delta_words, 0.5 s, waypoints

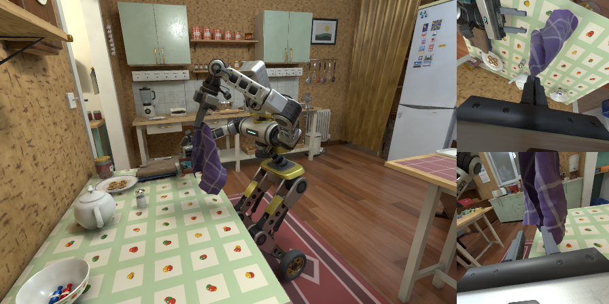R -120 324 924, 51 11 -85, -86 1 -52, 33. L -121 147 817, -42 91 4, 37 21 -91, 2. Base. Camera 1268, -1 31 95, 100 4 0

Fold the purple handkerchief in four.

R right 26 down 3 near 36 L right 0 tipaway 0 close 1 B500500500
